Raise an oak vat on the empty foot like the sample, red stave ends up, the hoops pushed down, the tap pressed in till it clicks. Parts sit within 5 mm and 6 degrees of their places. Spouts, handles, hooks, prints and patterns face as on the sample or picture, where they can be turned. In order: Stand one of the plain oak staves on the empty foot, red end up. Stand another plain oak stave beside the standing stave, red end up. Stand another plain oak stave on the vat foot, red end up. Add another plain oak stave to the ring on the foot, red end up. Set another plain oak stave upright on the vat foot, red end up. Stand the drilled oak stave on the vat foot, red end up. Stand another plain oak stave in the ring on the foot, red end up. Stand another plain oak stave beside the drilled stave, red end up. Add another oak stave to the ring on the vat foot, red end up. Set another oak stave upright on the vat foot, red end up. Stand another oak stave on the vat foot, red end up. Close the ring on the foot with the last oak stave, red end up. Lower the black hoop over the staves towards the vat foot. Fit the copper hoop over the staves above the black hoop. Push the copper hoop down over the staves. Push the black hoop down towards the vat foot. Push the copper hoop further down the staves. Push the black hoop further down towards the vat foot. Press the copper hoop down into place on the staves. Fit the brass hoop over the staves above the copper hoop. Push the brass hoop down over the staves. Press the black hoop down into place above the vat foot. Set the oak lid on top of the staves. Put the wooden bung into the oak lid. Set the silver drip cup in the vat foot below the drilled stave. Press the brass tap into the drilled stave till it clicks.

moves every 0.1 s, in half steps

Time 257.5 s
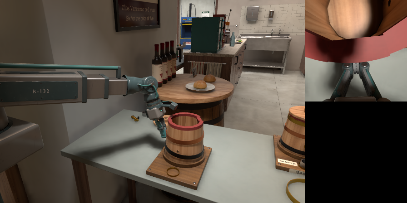C521 R511616451530594484451500413000e472558448

R500522500
R498526500
R498530502
R498536502
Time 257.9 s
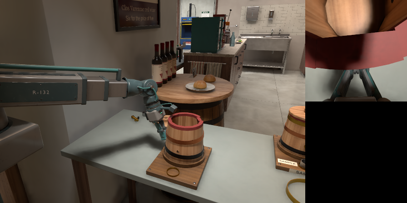C521 R511619451531594483451500413000e472561448

R498532502
R498526500
R498524500
hold
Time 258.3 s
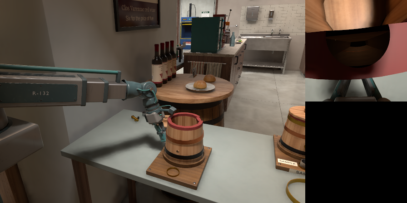C521 R511621451532593483451501413000e471563448

R500520500
R500520500
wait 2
R500506500
R496494496502494504500
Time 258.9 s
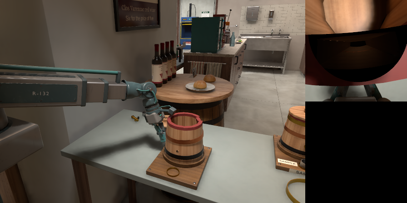C521 R510621451532593483451501413000e471563448

R484482472502464506500
R470470444500428506500
R470466420500404504500
R480468410500394504500
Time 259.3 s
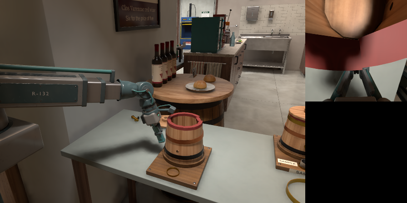C521 R507617444532595494481500402000e467559437

R500474410500394502500
R516476412500392502500
R530478414500392502500
R546478418498388502500
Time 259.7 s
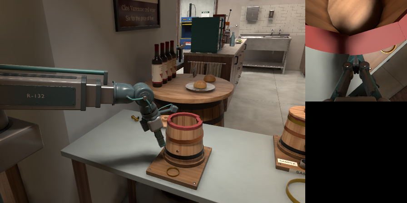C521 R508613429528595513541501409000e468555415

R560476422498386502500
R578474430498380500500
R590474442498376500500
R602474460498372500500
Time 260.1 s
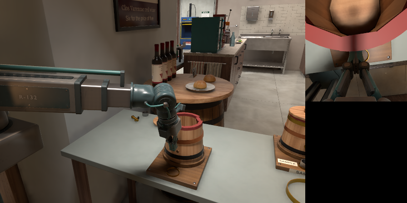C521 R520609417513595527589500454000e487552399

R608474476496372500500
R610472498496372500500
R608472516496372498500
R602474538498372498500
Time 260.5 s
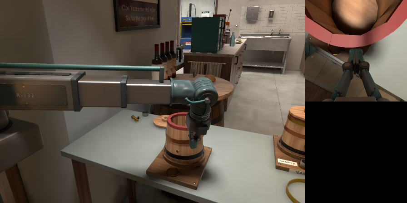C521 R538604415493596527597500526000e517548398

R594474554498372498500
R580474570498374498500
R564476580498380498500
R540482582500392498500
